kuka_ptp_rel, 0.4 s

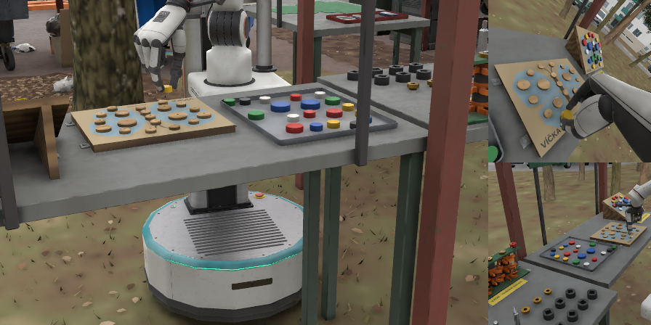R joints 28 -5 123 -38 36 38, 506 -274 74, 1 1 -100, 60 -80 0, 12, tips 21 43 177, 22 89 178, 9 64 89, -14 61 80, -31 59 72. Torso joints 397. Camera 2175 -516 483, -90 24 -35, 26 96 -1

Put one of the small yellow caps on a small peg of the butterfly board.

PTP_REL {A1 0.39, A2 1.17, A3 1.13, A4 -4.04, A5 -0.15, A6 6.52}
GRIP(0.0)
